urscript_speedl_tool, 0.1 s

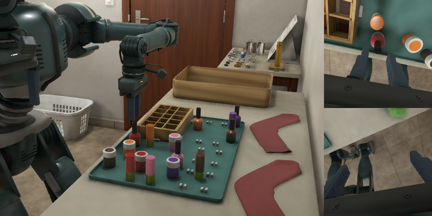R -289 251 695, 0 100 0, -46 0 -89, 110. L -79 410 1092, 0 100 0, -30 0 -95, 32. Base. Camera 520, 1 33 94, 100 -2 0

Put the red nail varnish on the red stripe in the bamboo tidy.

speedl(in_tool([0.000, 0.000, 0.000, 0.00, 0.00, 0.00]), a=5) # right
rq_move(0) # right
speedl(in_tool([0.007, -0.002, 0.049, 0.00, 0.00, 0.00]), a=5) # left
rq_move(181) # left
set_base([0.000, 0.000, 0.00])
